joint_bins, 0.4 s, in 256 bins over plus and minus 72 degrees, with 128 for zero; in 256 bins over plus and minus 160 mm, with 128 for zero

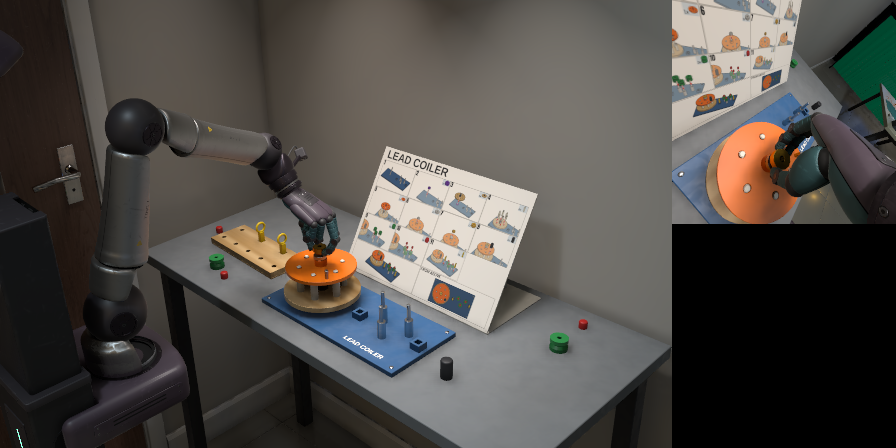R joints 13 15 22 101 -47 66 100, 510 -59 939, 0 1 -100, 32 -95 -1, 22, tips 15 28 124, 24 65 126, 6 65 125, -10 42 56, -22 41 51. Torso joints 544. Base. Camera -463 -1225 1733, 59 68 -44, 74 -68 -5

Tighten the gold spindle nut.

119 150 115 95 153 173 183 19 128 128 128 128 128 128 128 128 128 128 128 128 128 128 128 128 128 128 128
